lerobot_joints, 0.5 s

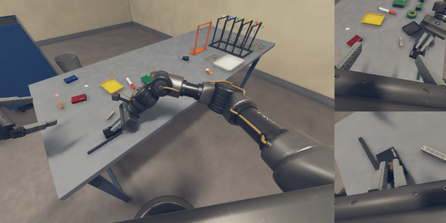R joints 73 5 -76 88 -54 3 -115, 469 176 30, -15 76 -63, 98 19 0, 13. L joints 38 100 -27 143 -35 -5 -87, 438 348 196, 72 -46 -52, -64 -72 -25, 110. Torso joints 644. Camera 127 -11 487, 65 -9 -75, -14 -99 0
{"right_j1.pos": 73.1, "right_j2.pos": 4.8, "right_j3.pos": -76.5, "right_j4.pos": 87.5, "right_j5.pos": -53.6, "right_j6.pos": 2.9, "right_j7.pos": -115.2, "right_grip.pos": 12, "left_j1.pos": 38.4, "left_j2.pos": 99.8, "left_j3.pos": -27.0, "left_j4.pos": 143.2, "left_j5.pos": -35.3, "left_j6.pos": -5.1, "left_j7.pos": -87.2, "left_grip.pos": 100, "t1.pos": 644.0}

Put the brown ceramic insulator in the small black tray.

{"right_j1.pos": 74.2, "right_j2.pos": 4.6, "right_j3.pos": -76.1, "right_j4.pos": 87.8, "right_j5.pos": -54.6, "right_j6.pos": 3.2, "right_j7.pos": -114.0, "right_grip.pos": 10, "left_j1.pos": 38.4, "left_j2.pos": 99.7, "left_j3.pos": -26.9, "left_j4.pos": 143.1, "left_j5.pos": -35.4, "left_j6.pos": -5.1, "left_j7.pos": -87.2, "left_grip.pos": 100, "t1.pos": 644.0}
